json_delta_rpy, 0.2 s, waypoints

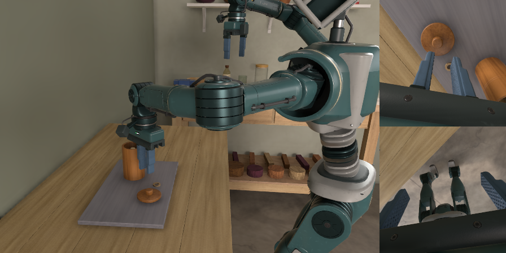R 406 -93 1257, 0 0 -100, 0 -100 0, 110. L 387 435 986, 1 -2 -100, 98 -17 1, 26. Base. Camera -178 1020 1372, 55 -77 -31, -81 -58 1

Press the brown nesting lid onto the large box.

{"right": {"position": {"x": 0.3, "y": -0.1, "z": -0.2}}, "left": {"position": {"x": -9.3, "y": 5.7, "z": -27.0}, "rotation": {"roll": 0.3, "pitch": 0.3, "yaw": 0.0}}}
